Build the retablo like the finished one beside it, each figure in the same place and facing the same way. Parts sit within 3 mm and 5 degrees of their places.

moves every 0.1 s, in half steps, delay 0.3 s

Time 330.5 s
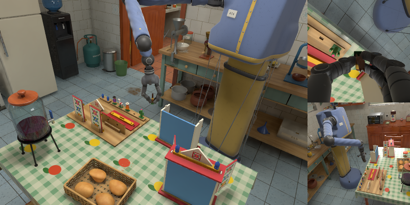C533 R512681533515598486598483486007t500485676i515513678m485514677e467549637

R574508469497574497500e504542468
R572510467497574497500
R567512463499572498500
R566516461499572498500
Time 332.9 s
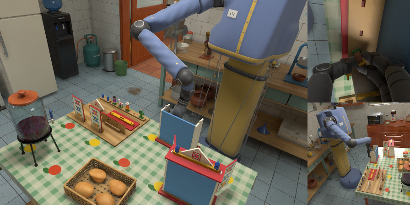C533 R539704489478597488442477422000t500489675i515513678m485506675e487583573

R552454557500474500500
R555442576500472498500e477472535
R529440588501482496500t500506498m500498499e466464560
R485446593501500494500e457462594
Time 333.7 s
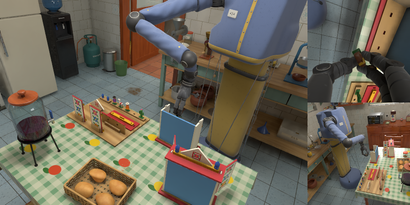C533 R544686516484597484455478413000t500489675i515513678m485506675e476572593

R393486555498534491500e488472637
R391494548498534491500e494476630
R388500542498534491500e499480615
R384506534498534493500e503484600
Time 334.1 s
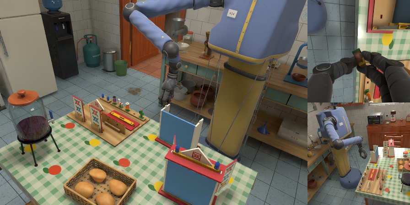C533 R525683528487598487437481425000t500489675i515513678m485506675e471567615

R382512528496534493500e507488584
R382514526496532493500
R395522523495528495500
R415538519497524497500t500505499i500486494m500497499
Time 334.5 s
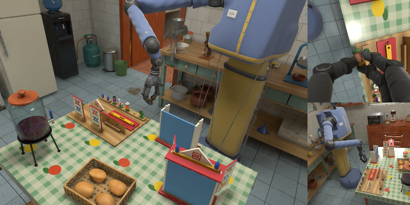C533 R501684536490599488419485443000t500489675i515513678m485506675e470562638

R445556513498516500500
R478568507498508500500e508532502
R498562500e506530493
R504544499
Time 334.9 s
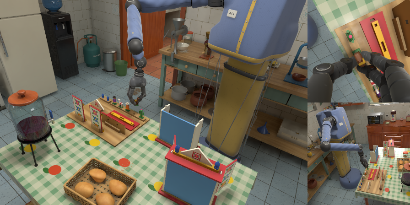C533 R479691540492599488409488461000t500489675i515513678m485506675e471562650

R504524499
hold
hold
hold
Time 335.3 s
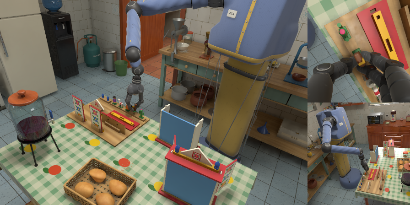C533 R478703541492599487408488463000t500489676i515513678m485506675e472569649

hold
hold
R502496499
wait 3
R504498499502500500500
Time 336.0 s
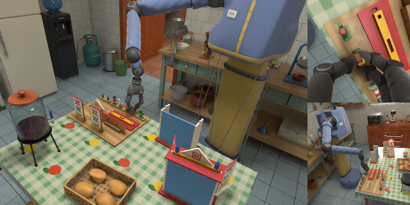C533 R478704541492599487408488462000t500489676i515513678m485506675e472569649

R504502499504498501500
R504506501506498501500
R506506501506498501500
R506506500506498501500
R504506501504498501500
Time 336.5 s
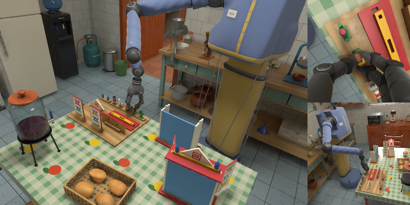C533 R478704541492599489408488462000t500489676i515513678m485506675e472569648

R502506500i500485493m500497498
R502506500
R502506499
R502506500
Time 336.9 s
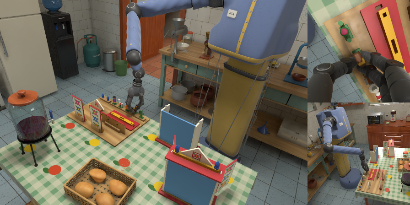C533 R478707541492599492409489460000t500489676i515513678m485506675e472570645

R502504500
hold
hold
hold
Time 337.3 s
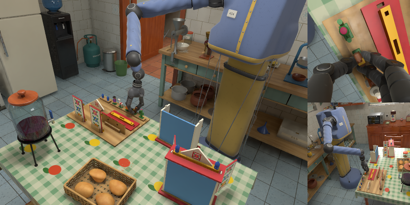C533 R478708541492599492409489460000t500489676i515513678m485506675e472571644

Rt500502499i500492497m500498499
Rt500501500i500499500m500501500
Rt500498500i500502500m500502500
Rt500497500i500503500m500503500
Rt500496500i500504499m500504500
Rt500491500i500508499m500510501
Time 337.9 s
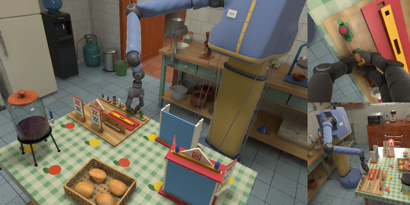C533 R478709541491599492409489460000t500489676i515513679m485506675e472572644

Rt500488500i500509499m500513502
Rt500491500i500507500m500512502
Rt500495501i500503500m500508502
hold
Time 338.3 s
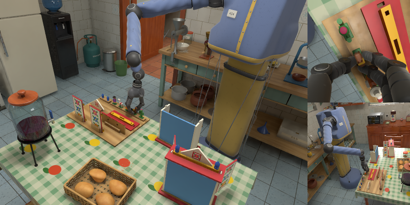C533 R478709541491599492409489460007t500484676i515517678m485510675e472572644

R502496499502498500500t500497500i500502500m500504501
R502496499501494502500t500498500
R505494497503490503500
R505494497503484503500m500502500
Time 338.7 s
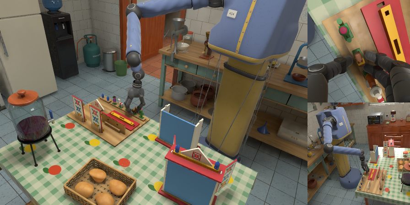C533 R478709541491599492409489460025t500475677i515523678m485522677e472571644

R503492495503482503500e495488486
R502492499505480505500e495488486
R505492497505480505500
R505494497505480503500
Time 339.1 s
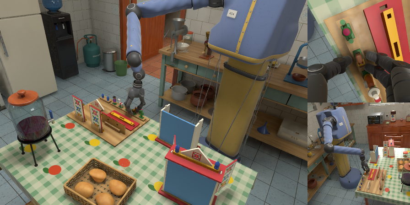C533 R479708540490599493413488452029t500473676i515525678m485525678e472570642

R503492497503480503500
R503492497503480503500
R503492497505482505500
R503492495505482505500
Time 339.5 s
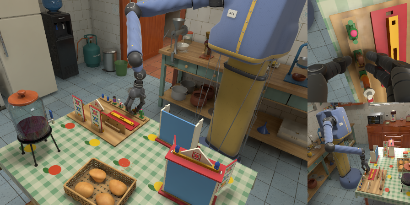C533 R479707540489599494421487441030t500473676i515525678m485526678e471569640

R505492495505480503500
R505492497503480503500
R504492499503484503500
R502494499503488503500
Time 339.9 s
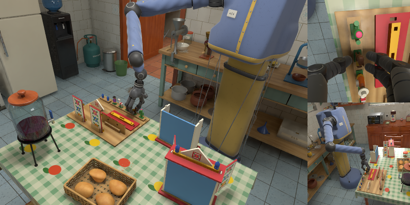C533 R479706539486599495430487430030t500473676i515525678m485526678e471568638

R502496499501492502500e498494493
hold
hold
R504496499
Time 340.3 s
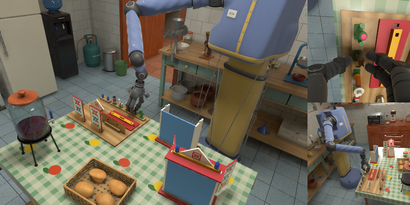C533 R479705539485599496440487421030t500473676i515525678m485526678e470567636

hold
hold
R502498499502506500500t500504500i500497500m500497500
R502498499502510500500i500496500m500496500
R502498499502508500500t500504500i500496500
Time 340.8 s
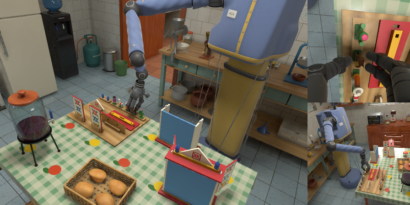C533 R479705539485599496441487420030t500473676i515525678m485526678e470566636

Rt500504500i500496500m500496500
Rt500504500i500496500m500496500
R504496501t500504500i500496500m500496500
Rt500504500i500496500m500496500
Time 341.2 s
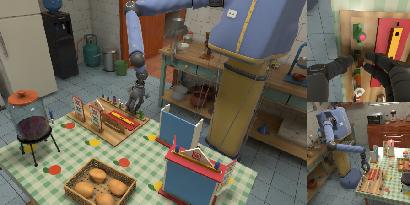C533 R479705539484599498437488423022t500477676i515522678m485522678e470567634

Rt500504500i500496500m500496500
Rt500504500i500496500m500496500
Rt500499500i500499500m500499500
Rt500504498i500498499m500498499
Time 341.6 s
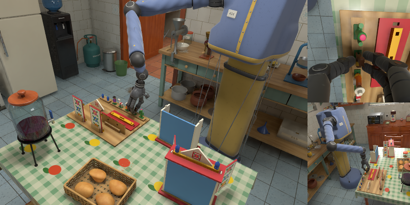C533 R479705539484599498437488423013t500482676i515517678m485518678e470567634

Rt500508497i500495498m500495498
Rt500512495i500492497m500492497
hold
Ri500491497m500492497
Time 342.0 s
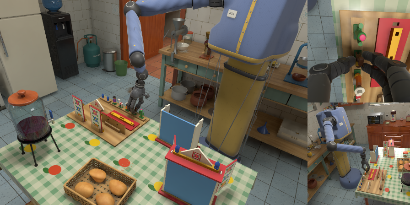C533 R479705539484599498437488423011t500483676i515516678m485516678e470567634

hold
hold
R502486499m500492497
R502474499
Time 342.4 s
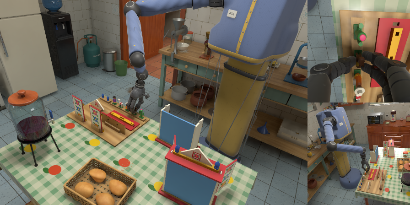C533 R479705539484599498437488423009t500484676i515516678m485516678e470567634

R502454500
R504436501
R513412499e492456515
R528396497500498500500e491446510
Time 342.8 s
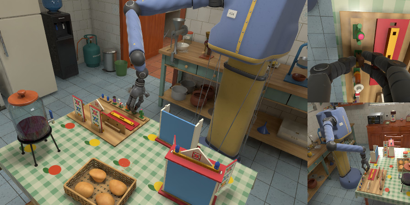C533 R479700539484599497437488423009t500484676i515516678m485516677e470564635

R564412492500494500500e493462494
R602440489500490502500e495486478
R625464487498488501500e497498464
R632478486498488501500e497500446
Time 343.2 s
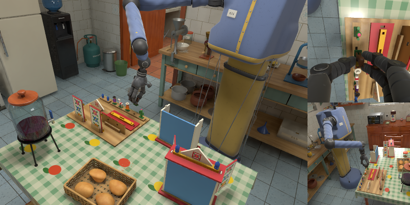C533 R485682538484599496439487422009t500484676i515516678m485516677e468555637

R633482487498488501500e495480422
R632482486500486502500e496484410
R629482488500486500500e502476395
R629486488498488500500e507472384
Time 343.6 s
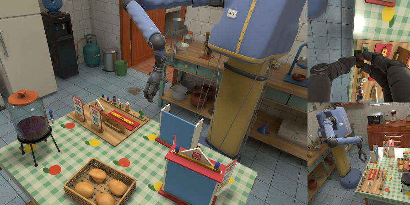C533 R509677536483598493445484418009t500484676i515516678m485516677e468555629

R624492476498486500500e517490376
R619504462498484501500
R596526438498486501500
R571546415498486501500
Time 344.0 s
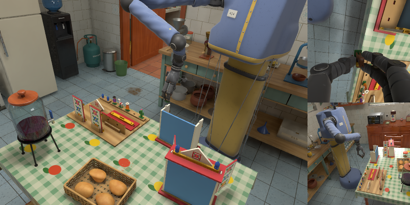C533 R535674534482598489453482413009t500484676i515516678m485516677e469549605

R536562400498490501500e535554426
R508566395e529548450
R477566397498510501500e520546472
R452562403496522501500e517538484
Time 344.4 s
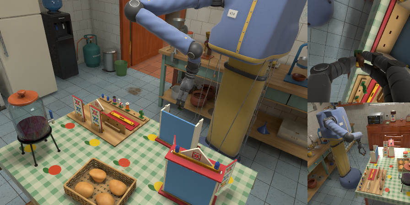C533 R554683516482597485464480409009t500484676i515516678m485516677e479560574

R439554416496530501500e512536495
R437540432498530500500e508542508
R450528454498524500500
R466516473498516501500
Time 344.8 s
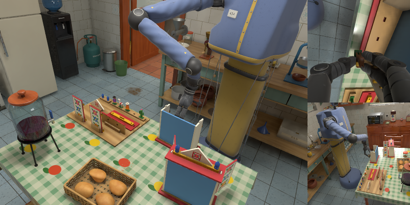C533 R547696496480597487452479415009t500484676i515516678m485516677e484568567

R485506488
hold
hold
hold
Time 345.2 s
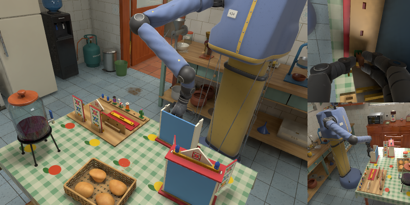C533 R539701489479597490442479421009t500484676i515516678m485516677e486573567

hold
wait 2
R502498500
hold
hold
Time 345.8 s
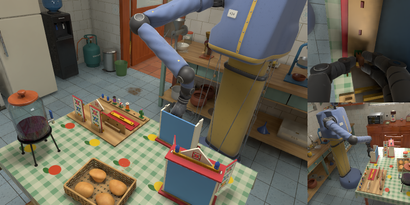C533 R539701489479597489442478421009t500484676i515516678m485516677e486573567

hold
R500500498
R497502497
R497504497
R496504499500500498500
R498506500
R498506500
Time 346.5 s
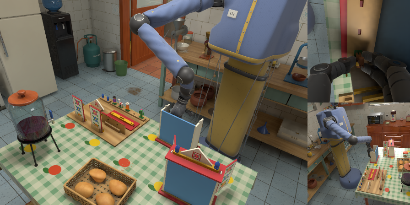C533 R538702489479597489442478421009t500484676i515516678m485516677e486573568

R500508498
R502508499
R502508499
R502506500
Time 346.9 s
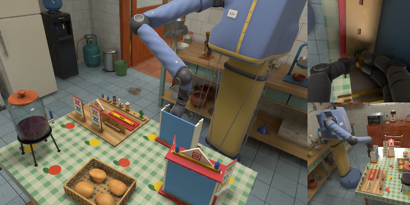C533 R537704488480597489442479421009t500484676i515516678m485516677e485574569

hold
hold
hold
Rt500505498i500495498m500495498
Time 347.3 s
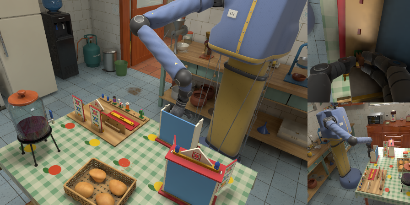C533 R537705488480597489442479421009t500484676i515516678m485516677e486576569

Rt500501500i500499500m500499500
Rt500499500i500501500m500501500
Rt500498500i500503500m500503500
hold
hold
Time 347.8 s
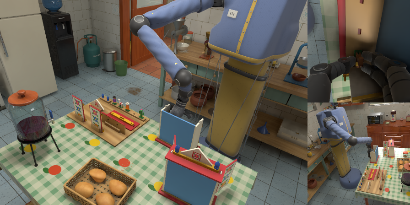C533 R537705488480597489442479421011t500483676i515516678m485516678e486575569

Rt500499500i500501500
Rt500498500i500501500
R504498499498500501500t500495500i500504500m500504500
R504498501495500505500
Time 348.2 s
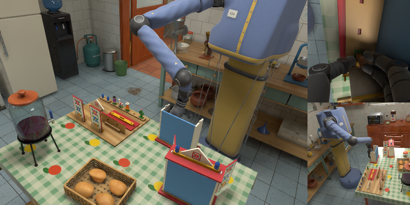C533 R537705488480597489442479421015t500481676i515518678m485519677e486575569

R504492501492500506500t500494500i500506500m500506500
R504480501492500506500
R504462501495500505500e491478502
R504444501495500505500e490466499
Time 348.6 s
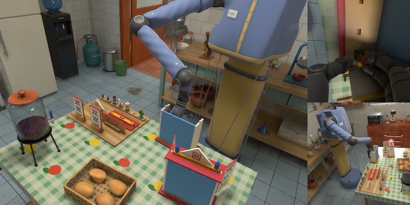C533 R537705488477596486442475422024t500476676i515522678m485522678e485576570

R514440510495496503500e488466505
R538448530497490503500e487476511
R559462558500484502500e490488514
R570470582500480500500e487494526
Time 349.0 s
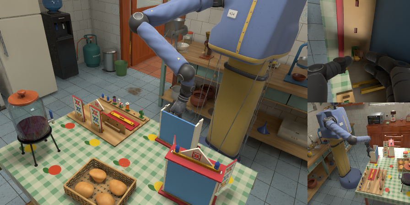C533 R538695489474595481444470423029t500474676i515525678m485525678e483570570

R571478603502482499500t500499500i500501500m500501500e483500535
R557484618503490495500e484504547
R537488615506500493500e481516565
R517490603506504493500e484552601
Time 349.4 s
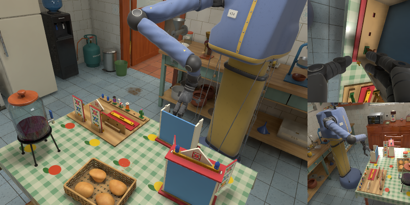C533 R551689506477595477455469416029t500473676i515525678m485525678e481568574

R507492586505504495500e491584626
R484494579506506493500e488558635
R443490560506508493500e468472624
R410488537506508493500e463432623
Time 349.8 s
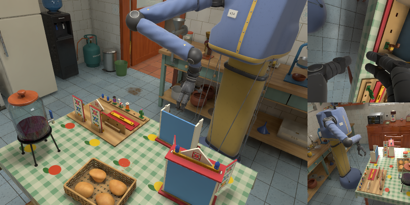C533 R555687528481596480453473416031t500473676i515526678m485526678e478578592

R388488511504506493500e472436627
R374490493504506493500
R366486482504506493500
R369488481504506493500
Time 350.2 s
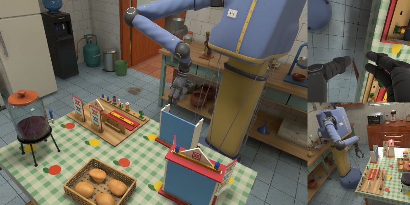C533 R538685536485598485448479417031t500473676i515526678m485526678e471570617

R371488481503506495500e493462560
R376492483503504495500e496474547
R394506485503504497500e501500535
R418522489501504496500e506518524
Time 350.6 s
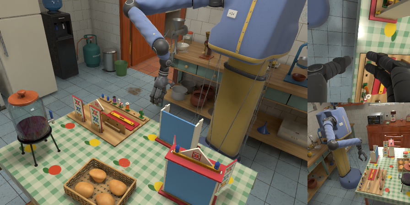C533 R513683533490599488444484419031t500473676i515526678m485526678e469564630

R456528495
R486526498
R502514500
hold
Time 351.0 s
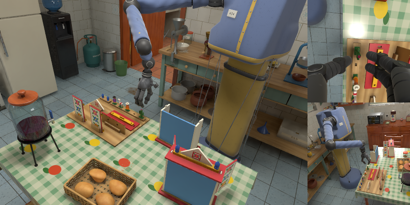C533 R492687530494599490441488420031t500473676i515526678m485526678e470563636

hold
R504498499
hold
hold
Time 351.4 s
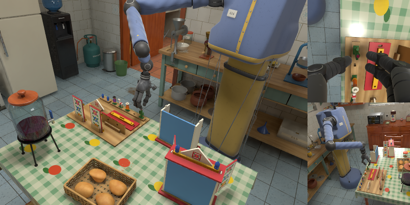C533 R492689530493599490441488420031t500473676i515526678m485526678e470564637

hold
R504498499
hold
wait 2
R502504500
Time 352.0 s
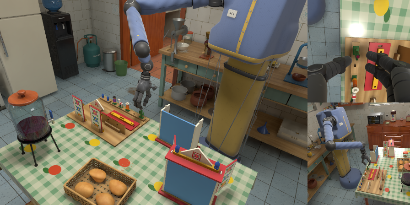C533 R492689530493599489441487420031t500473676i515526678m485526678e470564636

R502514500
R502532500
R502542500
R504542501
R504536501t500503500i500496500m500497500e504516493
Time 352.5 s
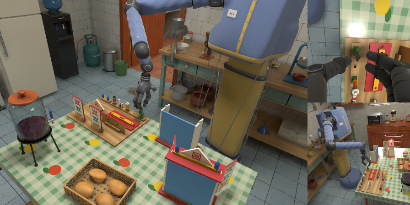C533 R492693530493599490441488420031t500473676i515526678m485526678e470566636

R504526501t500504500m500496500e501508494
R502516499i500496500e503510497
R502508499t500501500i500499500m500499500e504512501
Rt500505499i500496499m500497499
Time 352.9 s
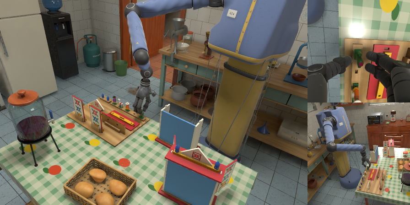C533 R492701530493599490441488420027t500475676i515524678m485524678e471570635

Rt500501500i500499500m500499500
Rt500505499i500496499m500497499
Rt500503501i500496501m500497501
hold
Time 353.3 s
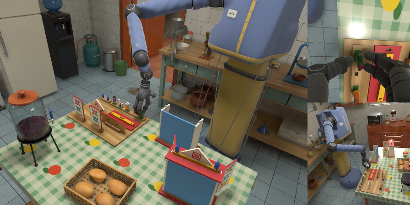C533 R492703530493599490441488420021t500478676i515521678m485522677e471571635

Rt500503501i500497501m500497501
Rt500505500i500495500m500496500
Rt500505500i500494500m500495500
Rt500505500i500494500m500495500
Rt500501499i500499499m500499499
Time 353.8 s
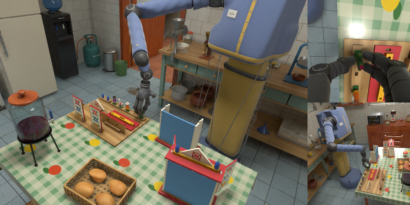C533 R492703530493599490441487420013t500482677i515517678m485518678e471571635

Rt500505497i500496497m500497498
Rt500510495i500493496m500494497
Rt500512495i500491497m500492497
Ri500492497m500492497
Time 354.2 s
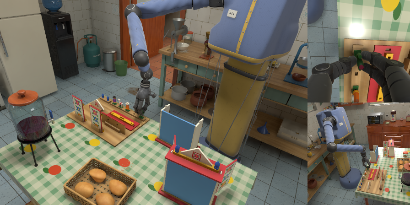C533 R492703530493599490441487420008t500484677i515514679m485516678e471571635

hold
hold
R502496500
hold
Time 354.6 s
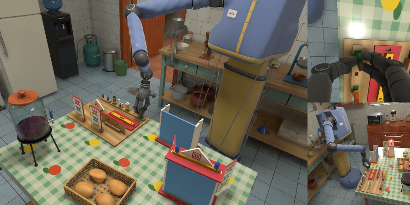C533 R492703530493599490441488420006t500486676i515513678m485516678e471571635

R502496500
R502496500
hold
R502496500
hold
R502494500
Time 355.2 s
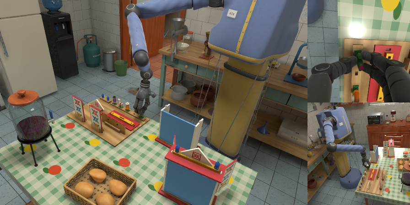C533 R492703530493599489441487420006t500486676i515513678m485516677e471571635

R502486499
R502476499
R502460500
R504442499
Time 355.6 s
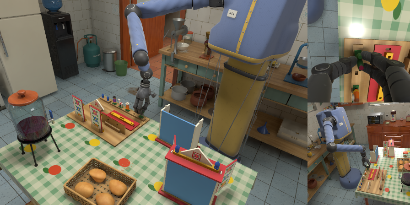C533 R492702530493599489441487420006t500486676i515513678m485516677e471570635

R509416498502498500500e490458508
R521402497e487446501
R554412489500494500500
R593438482500490500500
